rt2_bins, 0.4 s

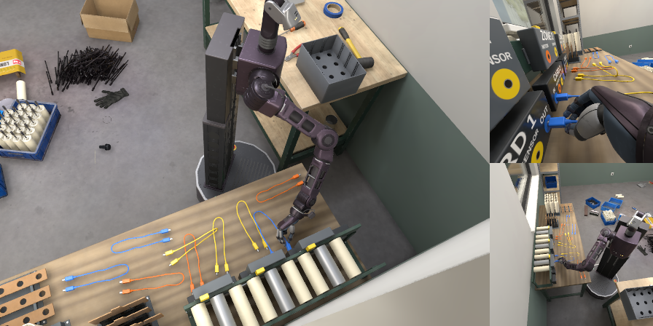R 328 -528 810, 31 -70 -64, -91 -40 1, 5, tips 6 31 103, 19 50 106, 5 49 105, -8 35 51, -19 34 46. Base. Camera 161 -1010 2232, -6 49 -87, 96 26 8

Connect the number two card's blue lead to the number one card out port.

0 129 128 128 128 128 128 180 128 127 128 128 128 127 128 129 128 128 128 128 129 127 130 128 128 128
